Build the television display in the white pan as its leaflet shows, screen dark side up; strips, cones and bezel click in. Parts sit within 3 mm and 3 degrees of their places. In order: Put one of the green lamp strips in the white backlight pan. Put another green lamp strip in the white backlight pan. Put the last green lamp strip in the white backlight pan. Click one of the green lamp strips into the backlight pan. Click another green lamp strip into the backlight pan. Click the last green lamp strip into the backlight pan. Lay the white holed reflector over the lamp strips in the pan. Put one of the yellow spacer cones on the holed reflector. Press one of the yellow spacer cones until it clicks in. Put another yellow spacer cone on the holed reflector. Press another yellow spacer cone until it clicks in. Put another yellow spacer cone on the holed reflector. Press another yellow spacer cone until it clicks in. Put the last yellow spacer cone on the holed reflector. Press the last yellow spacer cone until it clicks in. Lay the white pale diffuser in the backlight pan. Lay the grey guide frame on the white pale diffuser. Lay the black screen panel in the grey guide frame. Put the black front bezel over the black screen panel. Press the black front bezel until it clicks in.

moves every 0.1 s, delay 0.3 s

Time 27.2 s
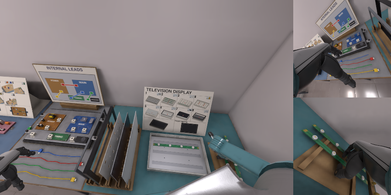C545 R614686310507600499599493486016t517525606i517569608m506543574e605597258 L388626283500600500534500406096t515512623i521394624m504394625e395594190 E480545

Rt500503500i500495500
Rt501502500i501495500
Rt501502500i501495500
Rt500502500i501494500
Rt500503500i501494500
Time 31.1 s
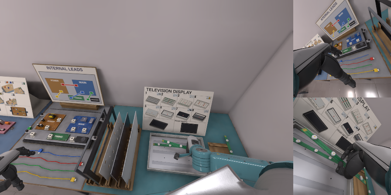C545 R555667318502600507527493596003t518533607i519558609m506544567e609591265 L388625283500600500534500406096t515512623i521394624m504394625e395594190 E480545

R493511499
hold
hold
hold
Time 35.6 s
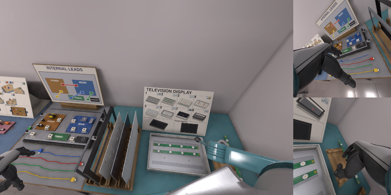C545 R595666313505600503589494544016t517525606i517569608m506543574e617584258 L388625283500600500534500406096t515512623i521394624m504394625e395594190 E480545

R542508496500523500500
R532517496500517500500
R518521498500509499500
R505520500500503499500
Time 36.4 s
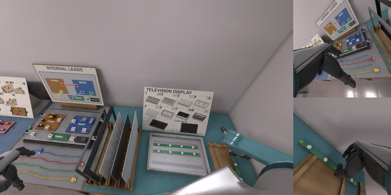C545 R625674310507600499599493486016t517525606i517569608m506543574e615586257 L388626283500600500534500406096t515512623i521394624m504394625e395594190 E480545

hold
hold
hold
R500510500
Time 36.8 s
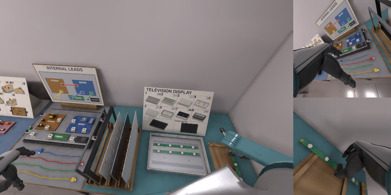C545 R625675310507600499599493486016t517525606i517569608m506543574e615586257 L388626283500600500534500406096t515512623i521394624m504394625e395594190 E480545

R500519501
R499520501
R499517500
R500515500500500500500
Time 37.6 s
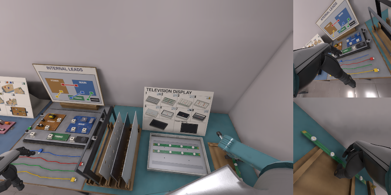C545 R625685310507600499599493486016t517525606i517569608m506543574e609593259 L388626283500600500534500406096t515512623i521394624m504394625e395594190 E480545

Rt500501500i500497500
Rt500503500i500495500
hold
Rt500503500i500495500
Rt500503500i500495500
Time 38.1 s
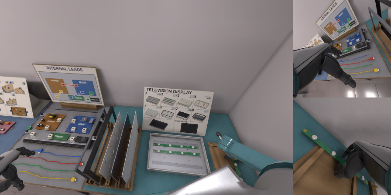C545 R625686310507600499599493486014t517526606i517567608m506543574e608593259 L388626283500600500534500406096t515512623i521394624m504394625e395594190 E480545

Ri501495500
Rt500503500i500495500
Rt501503500i501495500
Rt500503500i500497500
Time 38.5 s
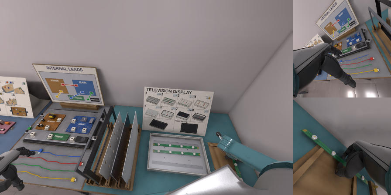C545 R625686310507600499599493486008t517530606i518561608m506543574e608593259 L388626283500600500534500406096t515512623i521394624m504394625e395594190 E480545

Rt500500499i500498498
Rt500502498i501497497m500500498
Rm500500497
Rt501503499i501496499m500500497
Rm500500497
Rt500502499m500500497
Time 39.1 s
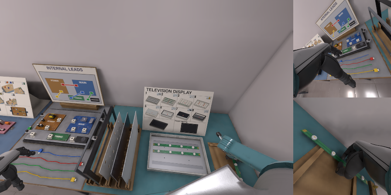C545 R625686310507600499599493486004t518532606i519558607m506543573e608593259 L388626283500600500534500406096t515512623i521394624m504394625e395594190 E480545

Rm500500497
hold
R500500500
R500495500
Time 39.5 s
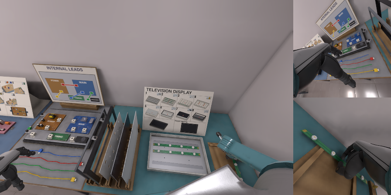C545 R625686310507600499599493486003t518533606i519558608m506543569e609593259 L388626283500600500534500406096t515512623i521394624m504394625e395594190 E480545

R500488500e509491500
R500479500
R499473500
R494467500500497500500
R486465500500492500500
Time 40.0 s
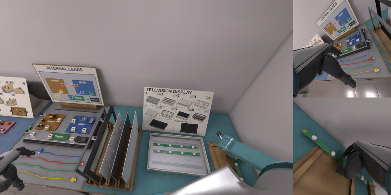C545 R625683310507600499599493486003t518533606i519558608m506543568e610592259 L388626283500600500534500406096t515512623i521394624m504394625e395594190 E480545

R471475499500484500500
R459488498499477500500e506491500
R454496498499473500500
R453498499500472501500
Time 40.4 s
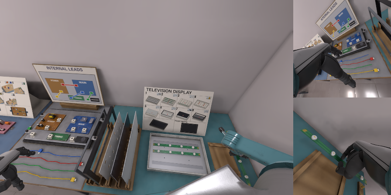C545 R622669310507600500599493492003t518533606i519558608m506543568e617583256 L388625283500600500534500406096t515512623i521394624m504394625e395594190 E480545

R454499499500473501500
R455498498500473501500
R456498498500473500500
R456498498500473500500e497504505
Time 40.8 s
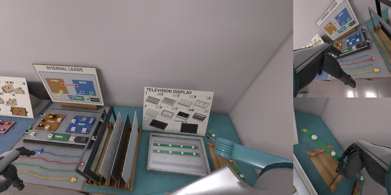C545 R603666309507600502595493529003t518533606i519558608m506543568e619582256 L388626283500600500534500406096t515512623i521394624m504394625e395594190 E480545

R455498499500473501500
R455498499500473501500
R454498498500473501500
R454499498500473500500
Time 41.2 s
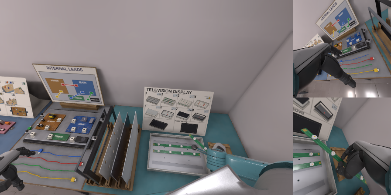C545 R584665309506600505576492565003t518533606i519558608m506543568e617584257 L388626283500600500534500406096t515512623i521394624m504394625e395594190 E480545

R455505498500474500500
R458513499500477501500e487514506
R465524499500482501500e484516505
R472531499500487501500
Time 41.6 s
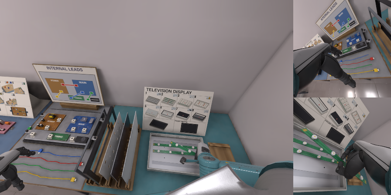C545 R564664308504600506543493590003t518533606i519558608m506543568e613588259 L388626283500600500534500406096t515512623i521394624m504394625e395594190 E480545

R480529499500491501500
R487521499500494500500
R494511500
hold
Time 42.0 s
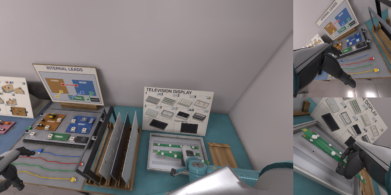C545 R548674308502600507517493598003t518533606i519558608m506543568e606595260 L388626283500600500534500406096t515512623i521394624m504394625e395594190 E480545

hold
hold
hold
hold
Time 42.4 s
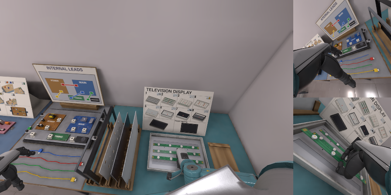C545 R544679308501600507511493599003t518533606i519558608m506543568e602599260 L388626283500600500534500406096t515512623i521394624m504394625e395594190 E480545

hold
R501507500
R501514501
R500514501
R500512500i501495497m500501499
R501510500
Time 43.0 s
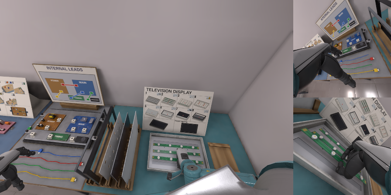C545 R544682308501600507511493599003t518533606i519558608m506543568e602599260 L388626283500600500534500406096t515512623i521394624m504394625e395594190 E480545

R500508500t500501500i500496498
R500504500t500501500i500499500m500499500
Rt500499500i500501500m500499501
Rt500498500i500502500
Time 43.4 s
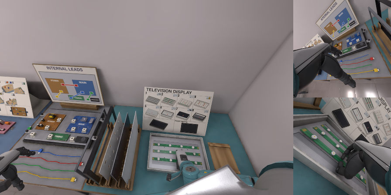C545 R545687308501600507511493599003t518533606i519558608m506544567e600601259 L388626283500600500534500406096t515512623i521394624m504394625e395594190 E480545

Rt500497501i500503500
Rt500496501
Rt500494500i499507500m500500501
Rt500493501i499507500m500500503
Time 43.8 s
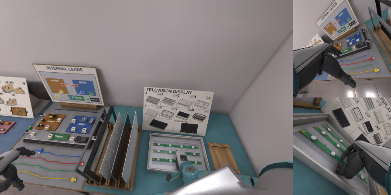C545 R545687308501600507511493599004t518532606i519559608m506543568e599601259 L388626283500600500534500406096t515512623i521394624m504394625e395594190 E480545

Rt499494501i498507500m500500505
Ri499504500
Ri500500499m500500503
Ri500498500
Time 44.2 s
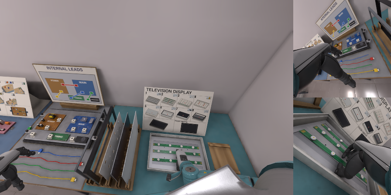C545 R545687308501600507511493599013t518527606i518566608m506543570e599601259 L388626283500600500534500406096t515512623i521394624m504394625e395594190 E480545

Rm500500501
hold
Rt500499501i500499500
R500500499
R500493499
R500484500t500495500i500504499
R500478501500499500500t498490501i499510500e512490506
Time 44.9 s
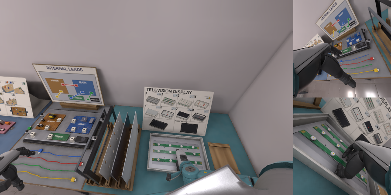C545 R545687308501600507511493599014t517526606i517566608m506543574e599601259 L388626283500600500534500406096t515512623i521394624m504394625e395594190 E480545

R500476501499497500500t498486506i498515504
R500483503499491500500t498486512i498517512
R500493505500486500500t500486515i499517516
R500497507500483500500t501482512i500514513
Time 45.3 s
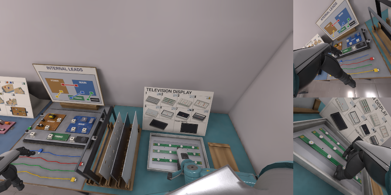C545 R544680308501600507510493599024t516519608i517572608m506543574e602599260 L388626283500600500534500406096t515512623i521394624m504394625e395594190 E480545

R500497507499482500500t501482505i500515505
R500497506499482500500i500513500
R500497506499483500500t499492498
R500497507499483500500t499496499
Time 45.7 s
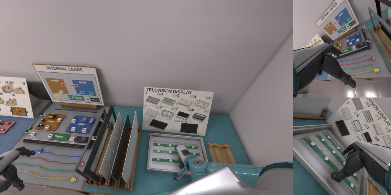C545 R545676310500600506489494599055t516498625i515594625m506543574e608593264 L388626283500600500534500406096t515512623i521394624m504394625e395594190 E480545

R500497507499482500500
R500497507499482500500
R500497506499482500500
R500498506499482500500
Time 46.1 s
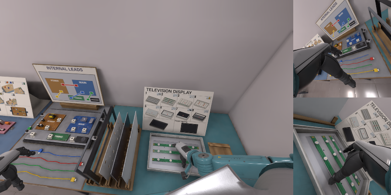C545 R544675313499600505467495594071t515488623i515605624m506543574e612587270 L388626283500600500534500406096t515512623i521394624m504394625e395594190 E480545

R500498507499482500500
R501499509499482500500
R501500509499483500500
R501500509499483499500
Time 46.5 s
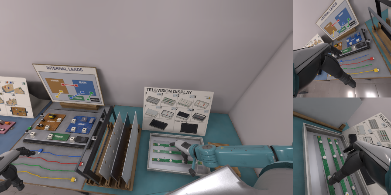C545 R544674316498600503439496579072t515488623i515605624m506543574e614581276 L388626283500600500534500406096t515512623i521394624m504394625e395594190 E480545

R501500509499482499500
R501501509499482500500
R501501509499482500500
R501500509500483499500
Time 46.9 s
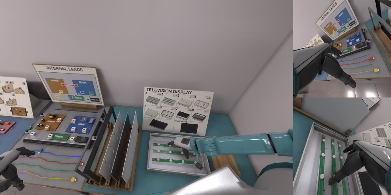C545 R545674320499600502420498561072t515488623i515605624m506543574e613577284 L388626283500600500534500406096t515512623i521394624m504394625e395594190 E480545

R500500509500483499500
R501501508499482499500
R502501509499483499500
R502500507499486499500
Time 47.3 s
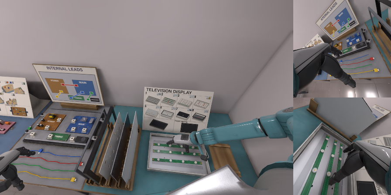C545 R545674323499600501407498537072t515488623i515605624m506543574e609570296 L388626283500600500534500406096t515512623i521394624m504394625e395594190 E480545

R501500505499489499500
R501500503500494499500
hold
hold
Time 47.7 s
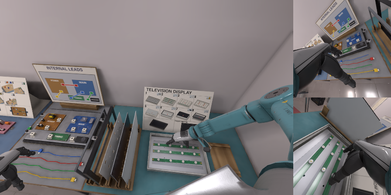C545 R546674327499600500401499515072t515488623i515605624m506543574e601565307 L388626283500600500534500406096t515512623i521394624m504394625e395594190 E480545

hold
hold
hold
R499501499
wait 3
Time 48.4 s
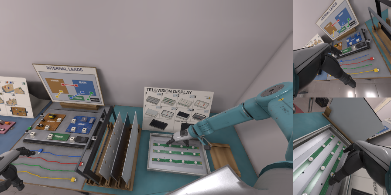C545 R546674327500600500401500512072t515488623i515605624m506543574e599564309 L388626283500600500534500406096t515512623i521394624m504394625e395594190 E480545

R510503500500499500500
R522507499
R531510498499499499500
R535511498
R528510498500499499500
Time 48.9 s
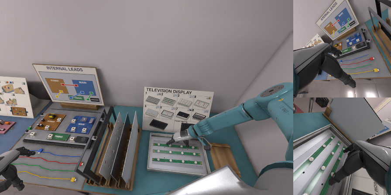C545 R547675327500600500401500511072t515488623i515605624m506543574e599564309 L388626283500600500534500406096t515512623i521394624m504394625e395594190 E480545

R518509498
R508510500500500499500
R502510501
R500509501
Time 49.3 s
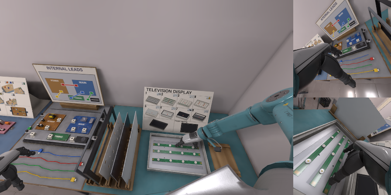C545 R560679326501600500400501510072t515488623i515605624m506543574e602566305 L388626283500600500534500406096t515512623i521394624m504394625e395594190 E480545

R500506503500501500500
R501504505500502499500
R501504507500503499500
R501504509501503499500
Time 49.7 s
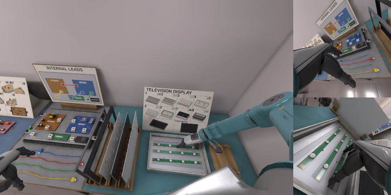C545 R562683326502600499400502510072t515488623i515606624m506543574e601569305 L388626283500600500534500406096t515512623i521394624m504394625e395594190 E480545

R502503508501503499500
R502503506500502501500
R503502504500501503500
R502501503501499504500
